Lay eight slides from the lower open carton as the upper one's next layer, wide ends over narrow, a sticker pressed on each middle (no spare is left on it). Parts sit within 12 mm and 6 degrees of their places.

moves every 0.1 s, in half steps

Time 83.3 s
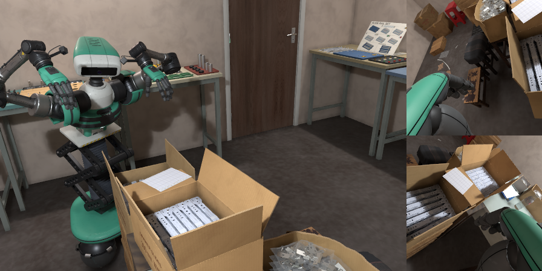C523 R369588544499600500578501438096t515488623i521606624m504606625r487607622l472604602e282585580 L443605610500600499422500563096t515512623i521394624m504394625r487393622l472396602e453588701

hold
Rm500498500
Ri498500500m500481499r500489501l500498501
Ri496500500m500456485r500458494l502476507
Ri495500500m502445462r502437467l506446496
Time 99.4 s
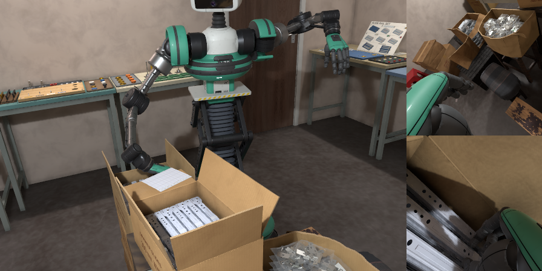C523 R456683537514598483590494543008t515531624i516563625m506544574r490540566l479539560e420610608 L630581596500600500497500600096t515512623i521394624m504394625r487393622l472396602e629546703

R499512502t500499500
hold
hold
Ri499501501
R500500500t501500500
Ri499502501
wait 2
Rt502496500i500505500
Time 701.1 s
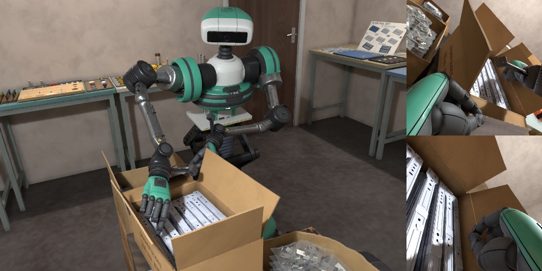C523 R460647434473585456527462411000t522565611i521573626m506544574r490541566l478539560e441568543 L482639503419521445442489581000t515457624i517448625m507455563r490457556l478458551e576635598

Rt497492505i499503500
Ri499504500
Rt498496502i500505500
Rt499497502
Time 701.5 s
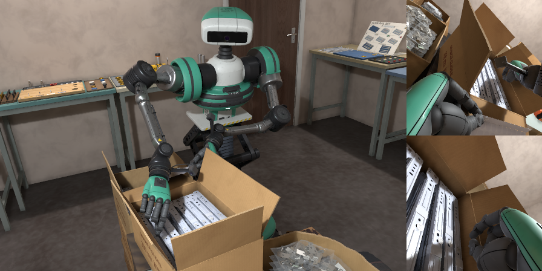C523 R460647434473585455527462411000t519557616i520578626m506544574r490541566l478539560e441568543 L482639503419521445442489581000t515457624i517448625m507455563r490457556l478458551e576635598

Rt499497502i500504500
Ri501504500
Rt500498502i501504500
Rt500498502i501504500
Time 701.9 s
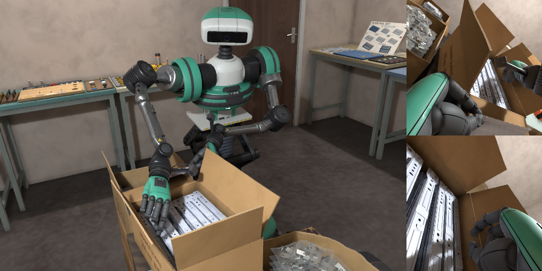C523 R460647434473585455527462411000t518554618i521582626m506544574r490541566l478539560e441568543 L482639503419521445442489581000t515457624i517448625m507455563r490457556l478458551e576635598

Ri500504499
Ri500502500
hold
hold
R501508496492502503500
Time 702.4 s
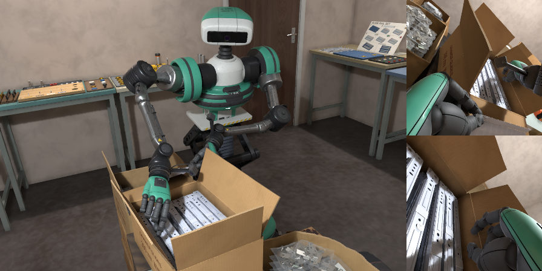C523 R460647434473585455527462411000t518553619i521585626m506544574r490541566l478539560e441568543 L482639503419521445442489581000t515457624i517448625m507455563r490457556l478458551e576635598

R501516492486504507500
R499520491482504508500
R499518491483502506500
R498514495490502504500
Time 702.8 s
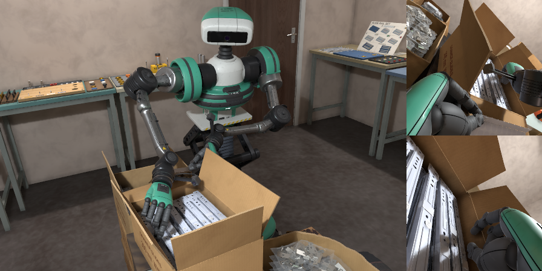C523 R460650432468578447527454415000t518553619i521585626m506544574r490541566l478539560e441574542 L482639503419521445442489581000t515457624i517448625m507455563r490457556l478458551e576635598

R499510497
R502508501
R502508501
R500508500t500499500
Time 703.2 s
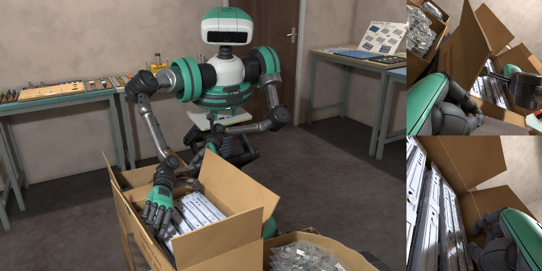C523 R460652431466577446527453416000t517554619i521585626m506544574r490541566l478539560e442576541 L482639503419520445442489581000t515457624i517448625m507455563r490457556l478458551e576635598

R500508500
Rt501496501
Rt502494502
Rt504492503
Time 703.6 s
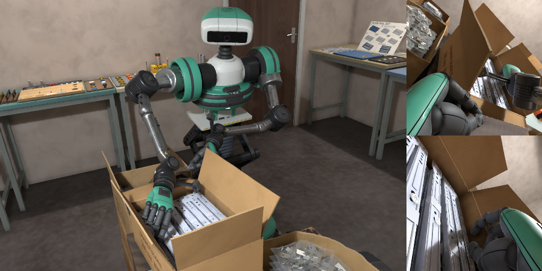C523 R460653431466577446527453416000t517554618i521585626m506544574r490541566l478539560e442577541 L482639504419520445442489581000t515457624i517448625m507455563r490457556l478458551e576635598

Rt504491504
Rt504491504
Rt504491505
Rt505492504
R499510502t505493504
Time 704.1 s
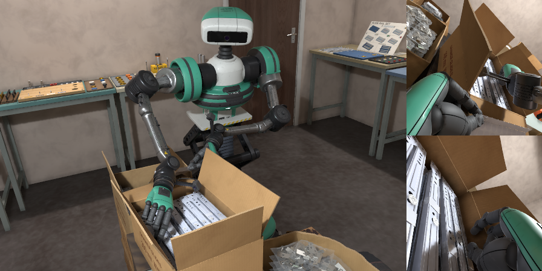C523 R460652431466577445527452416000t518553619i521585626m506544574r490541566l478539560e442576541 L482639504419520445442489581000t515457624i517448625m507455563r490457556l478458551e576635598

hold
Rt504493504
hold
Rt503491504
Rt503490504
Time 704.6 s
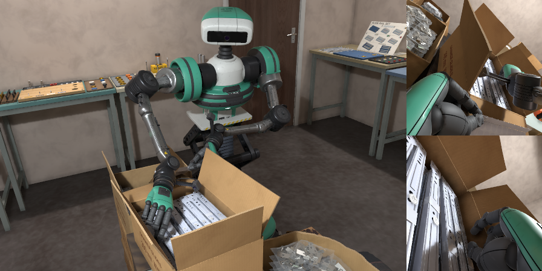C523 R460652431466577445527452416000t518554619i521585626m506544574r490541566l478539560e442577541 L482639504419520445442489581000t515457624i517448625m507455563r490457556l478458551e576635598

Rt503491503e496510499
Rt503492503e487520501
Rt503493502e478526506
Rt502493503e480524507
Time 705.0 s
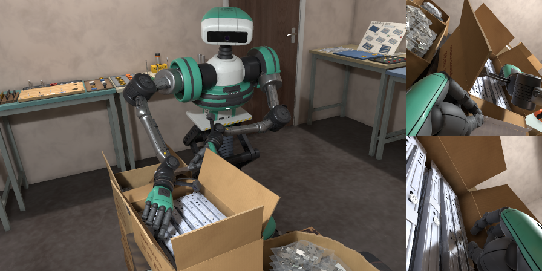C523 R460652431466577445527452416000t518554618i521585626m506544574r490541566l478539560e439579542 L482639504419520445442489581000t515457624i517448625m507455563r490457556l478458551e576635598

R499506502t502492503e482518508
R502486505507498499500e485492509
R505466509515496495500t501491504e489464511
R511454515525492493500e497442512 Le500498500
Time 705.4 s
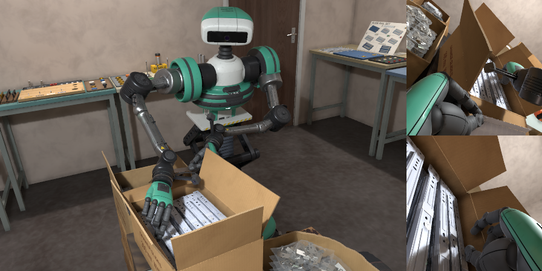C523 R461648433469581450527458414003t519547621i521585626m506544574r490541566l478539560e436578543 L482639503419521445442489581000t515457624i517448625m507455563r490457556l478458551e576635598

R517458522532490491500t499502500
R520464521532490491500t499506498
R517470517528492494500
R512474513526492495500t499504498e540444501
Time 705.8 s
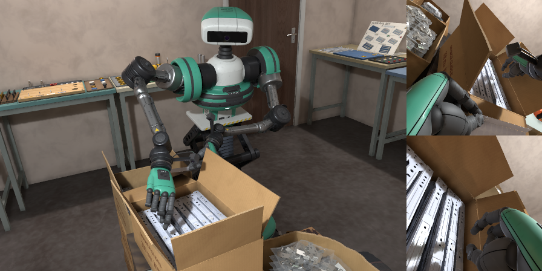C523 R465642437476591467532475408000t518551620i521585626m506544574r490541566l478539560e440565545 L482639503419520445442489581000t515457624i517448625m507455563r490457556l478458551e576635598

R510472513523492496500e529460503
R512472513523492496500e507484505
R513478516525492497500e491506501
R508486512519494497500
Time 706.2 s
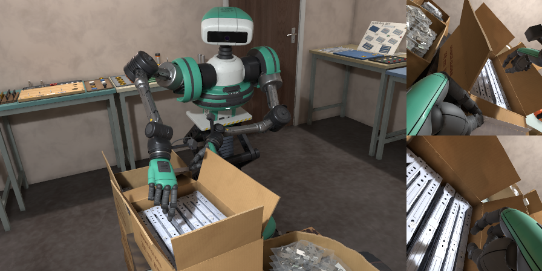C523 R467637440480596481536489407000t518553619i521585626m506544574r490541566l478539560e442560546 L482639503419520445442489581000t515457624i517448625m507455563r490457556l478458551e576635598

R504496506
R501500503
hold
hold
hold
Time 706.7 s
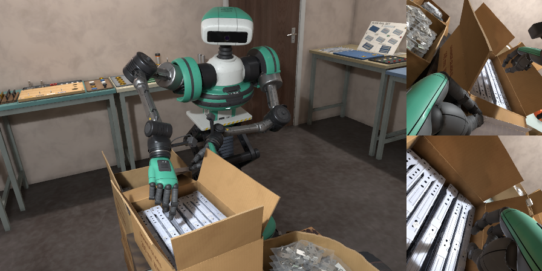C523 R467637441481597483537491407000t518553619i521585626m506544574r490541566l478539560e441561546 L482639503419520445442489581000t515457624i517448625m507455563r490457556l478458551e576635598

R498486527503498497500 L501500498512498507500e504488491
R497470555506496496500 L503502497524498514500e510474480
R497456572509496495500 L503500499531498519500e515462474
R497454578511494494500 L503500497535496520500e512462477
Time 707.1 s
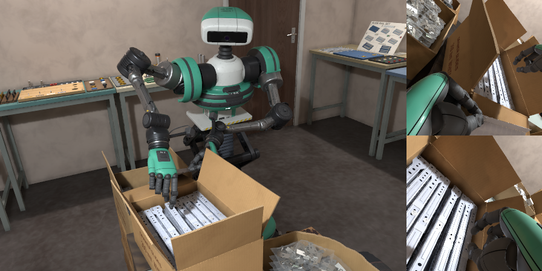C523 R467633448483597485538492408000t518553619i521585626m506544574r490541566l478539560e434557552 L483639503418521446442476578000t515457624i517448625m507455563r490457556l478458551e577631595

R496456580511494494500 L504502495540496523500e510460476
R495460582511494494500 L504504495546496525500e510454474
R494470584511494494500 L507506494548496526500e510456476
R494480584513494494500e449506557 L507506494548496526500e506458479
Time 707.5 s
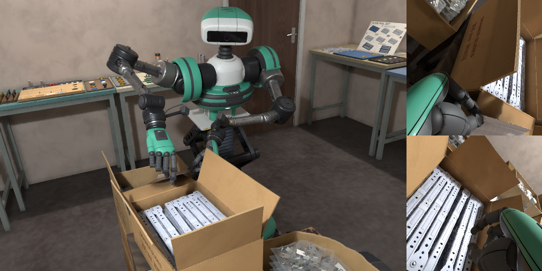C523 R466623467489599491542497409000t518553619i521585626m506544574r490541566l478539560e421556565 L484640502416522451448440561000t515457624i517448625m507455563r490457556l478458551e579622590

R496494585513494494500e458508552 L504506495549496528500e506458481
R497504583513494494500e464506552 L504506495549496528500e506454481
R497514583513494494500e471500551 L506506496548496526500e502458484
R496516580513494494500e478492549 L505506498548498526500e499462487
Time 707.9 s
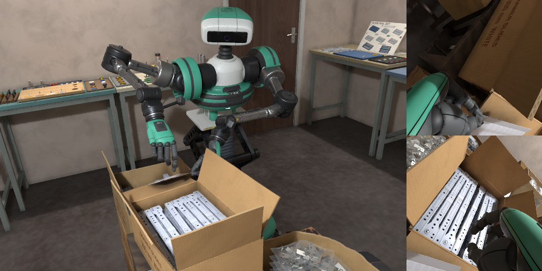C523 R466623483493600498545501411000t518553619i521585626m506544574r490541566l478539560e413556576 L484642501413522455460416537000t515457624i517448625m507455563r490457556l478458551e580614586

R495514576513494494500e483488547 L503506499549498528500e494468489
R497512566510494496500 L503508499547496528500e489476491
R499508540 L503508499542496523500e486480492
R498502514 L503506499537498521500e485482494
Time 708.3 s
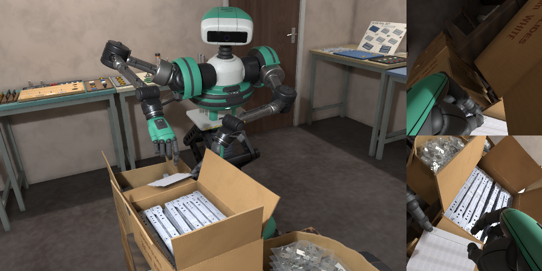C523 R466626498497600505549506413000t518553619i521585626m506544574r490541566l478539560e411554585 L485643501410519460479402501000t515457624i517448625m507455563r490457556l478458551e578608584

L503504499533498520500e484488496
L500504500529498518500e482492497
R500500500502500501500 L500502500519498512500
hold
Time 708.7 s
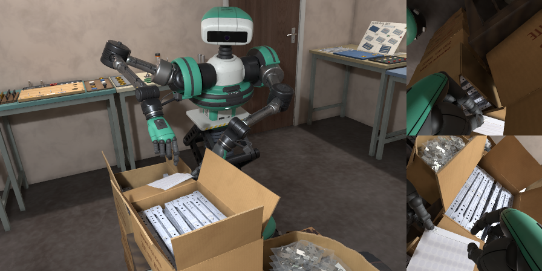C523 R466626498496600506549507413000t518553619i521585626m506544574r490541566l478539560e411554585 L485644500409516462491402481000t515457624i517448625m507455563r490457556l478458551e575606583

hold
hold
hold
R489518489 L500502500497502497500
R477536476 L499504502493502495500
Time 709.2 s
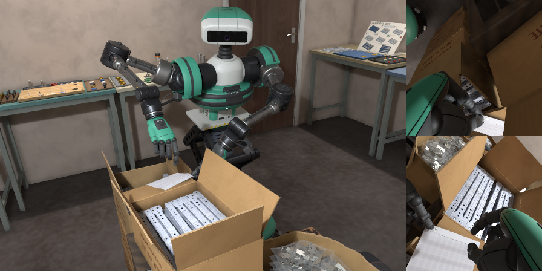C523 R465628498496600506549507413000t518553619i521585626m506544574r490541566l478539560e411555584 L485644501409516462490402481000t515457624i517448625m507455563r490457556l478458551e575606583

R473546470 L499504502491500494500
R477546471 L500504500491498494500
R484542481 L500504500491500494500
R489534489 L502504501491500496500
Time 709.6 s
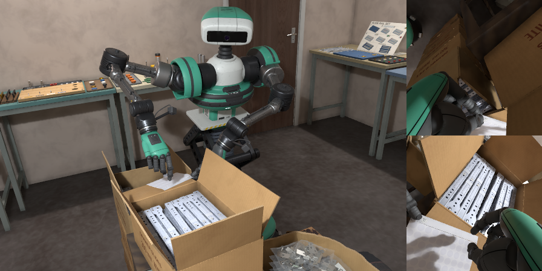C523 R460636492497600506550507413000t518553619i521585626m506544574r490541566l478539560e410561579 L485645501409517461487402487000t515457624i517448625m507455563r490457556l478458551e576606583

R494520498 L502502501491500496500
L501502503493500495500
L500500500
hold
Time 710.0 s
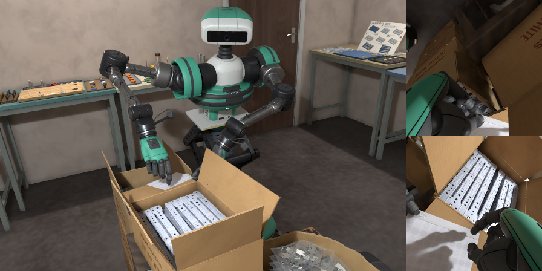C523 R459640492496600506549507413000t518553619i521585626m506544574r490541566l478539560e409562578 L485646501410518461484402492000t515457624i517448625m507455563r490457556l478458551e577606583

hold
hold
R500500500
R500502500
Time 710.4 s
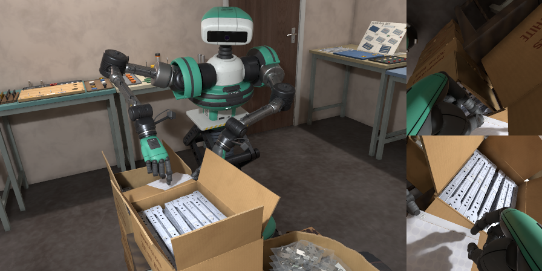C523 R459640491496600506549507413000t518553619i521585626m506544574r490541566l478539560e409562578 L485646501410518461484402492000t515457624i517448625m507455563r490457556l478458551e577606583

R500504500
R500504500
R500504500
R500504500
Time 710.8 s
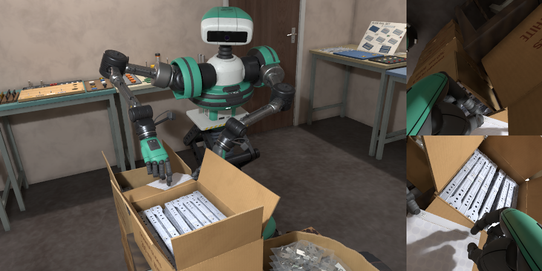C523 R459641491496600506549507413000t518553619i521585626m506544574r490541566l478539560e409562578 L485646501410518461484402492000t515457624i517448625m507455563r490457556l478458551e577606583

R500504500
R500504500
R502504501
R502504501
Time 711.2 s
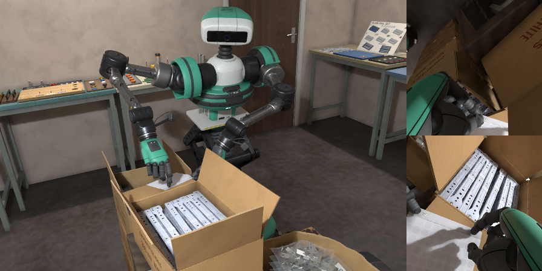C523 R460642491496600506549507413000t518553619i521585626m506544574r490541566l478539560e409563578 L485646501410518461484402492000t515457624i517448625m507455563r490457556l478458551e577606583

R500504500
R500504500
R500500500i499501499
Ri499502499
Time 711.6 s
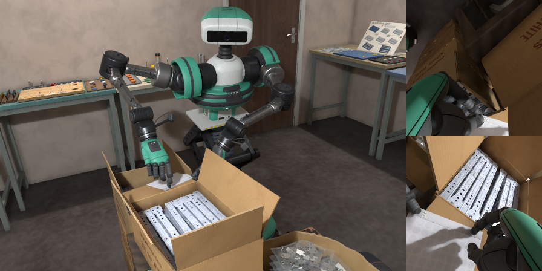C523 R460642491497600506549507413000t518553619i521585625m506544574r490541566l478539560e409563578 L485646501410518461484402492000t515457624i517448625m507455563r490457556l478458551e577606583

Ri499503499
Ri500501500
Ri500499501
Ri501497501
